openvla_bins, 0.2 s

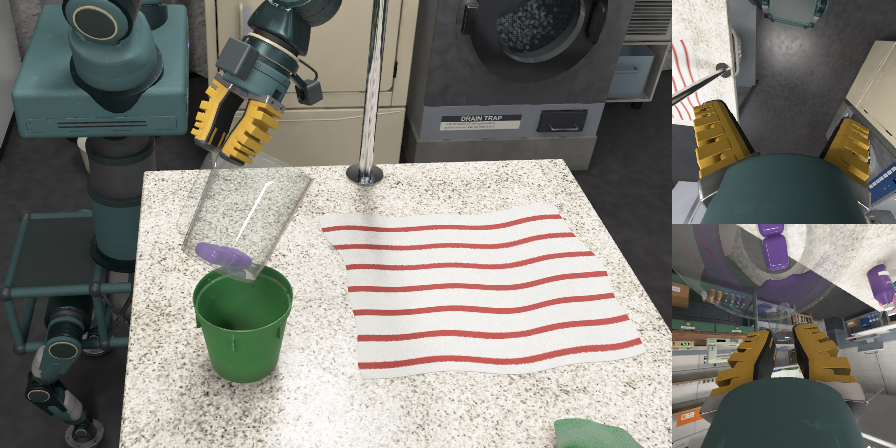R -125 -88 894, -47 88 3, 77 42 -47, 18. L -64 -613 1396, -6 78 62, -13 -62 77, 87. Camera 848, 6 -78 -62

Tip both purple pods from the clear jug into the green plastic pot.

134 112 148 132 142 135 23 128 128 128 128 128 128 254
